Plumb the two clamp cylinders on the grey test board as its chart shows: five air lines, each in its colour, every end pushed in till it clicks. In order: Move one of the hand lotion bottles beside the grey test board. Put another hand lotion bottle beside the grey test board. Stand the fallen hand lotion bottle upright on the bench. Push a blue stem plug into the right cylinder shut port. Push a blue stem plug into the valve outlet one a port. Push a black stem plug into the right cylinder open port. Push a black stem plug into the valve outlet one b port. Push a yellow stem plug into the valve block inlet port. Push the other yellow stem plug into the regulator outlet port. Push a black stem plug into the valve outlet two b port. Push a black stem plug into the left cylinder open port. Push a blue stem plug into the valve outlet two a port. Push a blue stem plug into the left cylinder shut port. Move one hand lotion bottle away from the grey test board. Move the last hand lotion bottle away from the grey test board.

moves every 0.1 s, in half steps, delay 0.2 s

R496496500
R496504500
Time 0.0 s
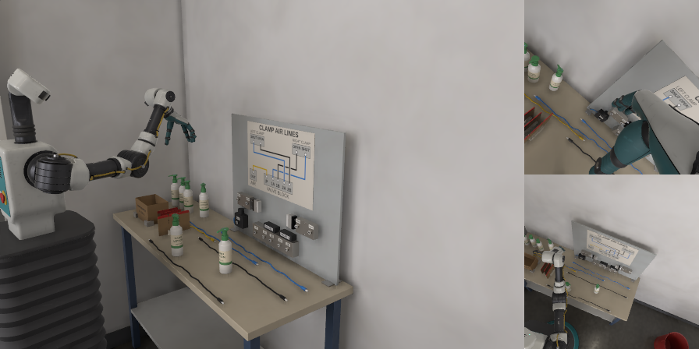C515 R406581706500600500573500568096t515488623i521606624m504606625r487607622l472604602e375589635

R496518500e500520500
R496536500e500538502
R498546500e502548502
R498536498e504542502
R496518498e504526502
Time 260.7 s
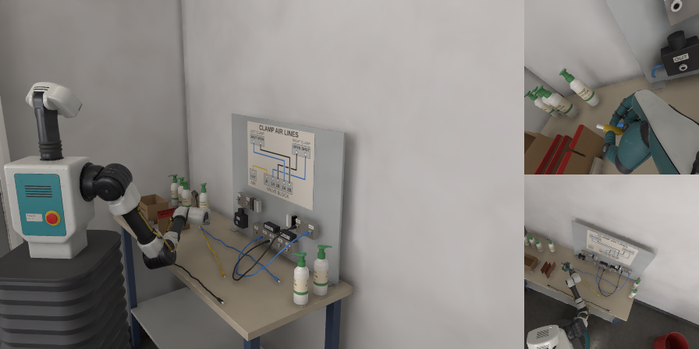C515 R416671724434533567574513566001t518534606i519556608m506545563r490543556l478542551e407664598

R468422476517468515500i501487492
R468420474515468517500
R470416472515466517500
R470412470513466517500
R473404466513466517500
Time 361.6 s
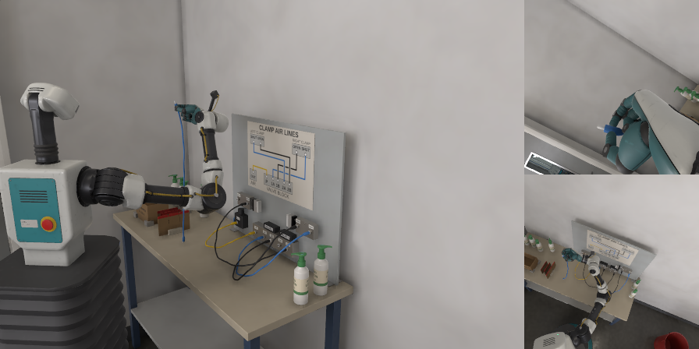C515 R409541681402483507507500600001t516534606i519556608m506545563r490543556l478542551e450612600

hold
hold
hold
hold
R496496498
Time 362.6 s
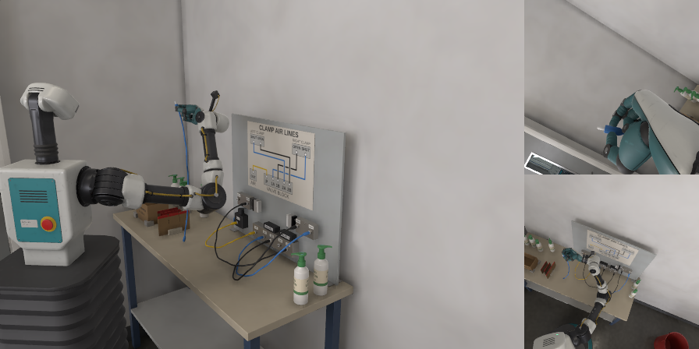C515 R410541681402482507507500600001t515534607i519556608m506545563r490543556l478542551e450612600

hold
R505516486
R518536471500498498500
R539548455496494498500
R552544452488492499500
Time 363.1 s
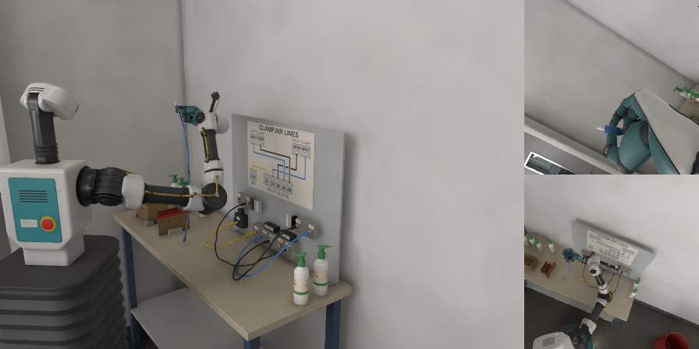C515 R411545679402483506506500600001t515534607i519556608m506545563r490543556l478542551e454611593

R550528468478490498500
R533514489468486497500t501509495i502491495
R519508511461486495500t501510495i502490494
R510508523459488495500t502511494i502489493
R504508528459492493500t502513494i502488493
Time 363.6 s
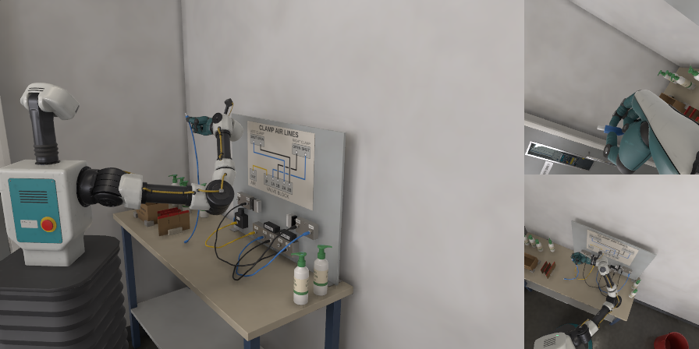C515 R422552672401485500497521598001t514534606i519556608m506545563r490543556l478542551e457606586

R500510524459496493500t503514492i501487492
R500514520461500493500i498490494
R499520516461504491500i499489494
R501526512461506491500i500489493
R503534510461508491500
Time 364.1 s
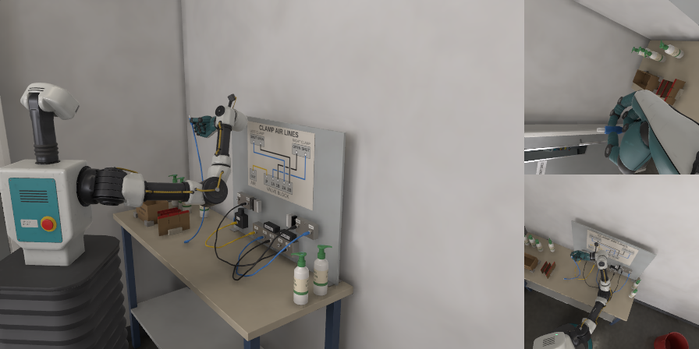C515 R424557679400491502497554584000t513535606i521555608m506545563r490543556l478542551e450606602

R508542505463510489500t505512494i501489494
R514548499463514489500t505513493i502488493
R519556490465516487500i501488492
R525568484465518487500t504512494i500490494
R528578474469518484500t505513493i502488493
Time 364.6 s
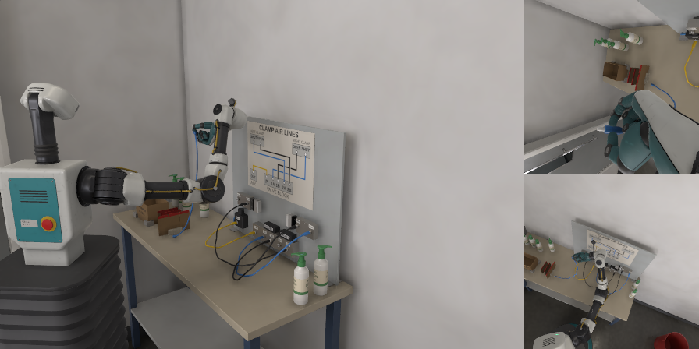C515 R427570681401502514510578562000t514535606i520555608m506545563r490543556l478542551e449607605

R532586467471518482500t504509495i501492495
R536590471470520480500t504511494i502490494
R539592481472524480500t503512493i502489493
R544590495475528482500t503513493i502488493
R553586506479532484500t503514492i501487492
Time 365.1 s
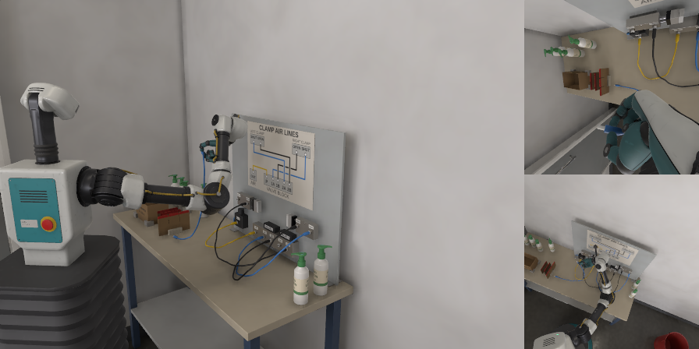C515 R437593676406521528531588536000t515535606i520555608m506545563r490543556l478542551e454611591

R559580511481534485500i498489493
R563580513483534485500t505512494i499490495
R563576511483534485500t506513493i500489493
R565576509485536485500t505514493
R569576505485536485500t505514492i501488492
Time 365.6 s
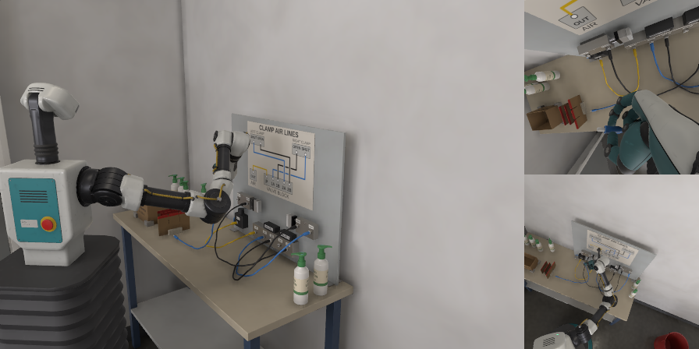C515 R453615679421539548549587509000t514535606i521555608m506545563r490543556l478542551e455616586

R568576501487536483500
R568576497485536483500
R566574495487534483500
R567576489484534481500
R565576483484534479500
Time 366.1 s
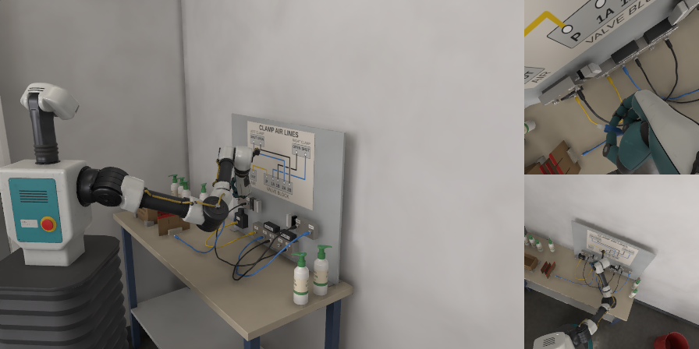C515 R472636680445555563559579482000t516535606i519555608m506545563r490543556l478542551e452623586

R562574477484534479500
R560572473484532477500
R556570468484532477500
R551570464482530475500
R549568460482530475500
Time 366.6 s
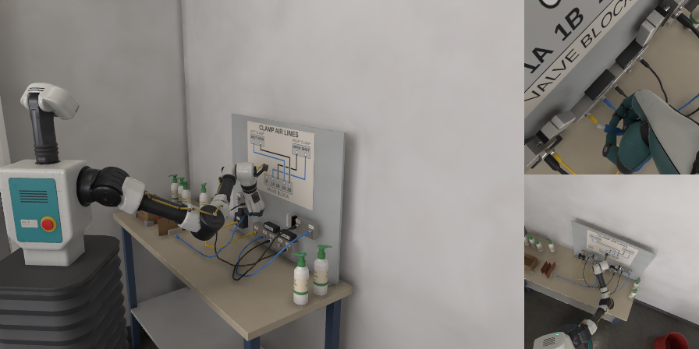C515 R489656674474571565563564455000t516535606i519555608m506545563r490543556l478542551e448631586

R545566458480528473500
R539562455480524473500
R532562453478522472500
R528556452478522472500
R522552452478520472500
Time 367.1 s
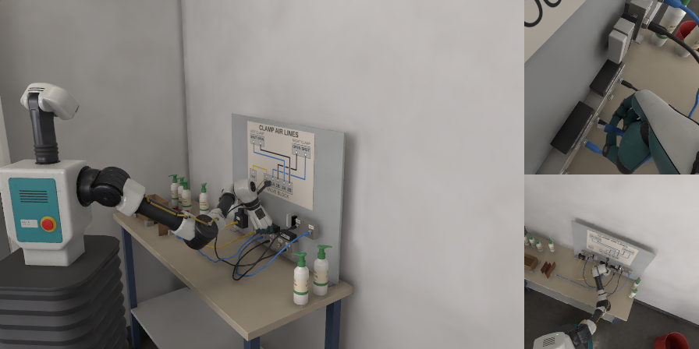C515 R502674663506584554562540432000t516535606i519555608m506545563r490543556l478542551e441640586

R517544455480516473500
R509536463482510475500
R504524472486508481500t502512494i502489494
R500516480489506487500t502510495i502490495
R499506490i501491495
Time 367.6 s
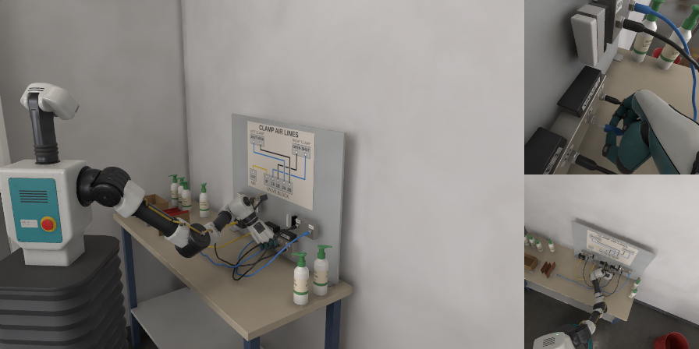C515 R507685653529588538559514420000t516535606i520555608m506545563r490543556l478542551e435647587

Rt501506497i498494497
R498496498
Ri501494496
hold
hold
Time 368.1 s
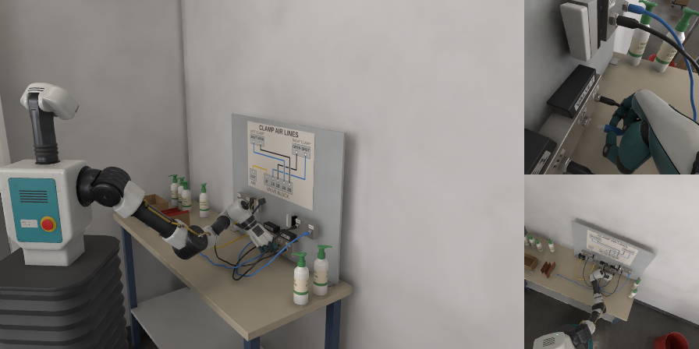C515 R508686651532588535558511419001t516534606i519556608m506545563r490543556l478542551e434648587

hold
hold
hold
hold
hold
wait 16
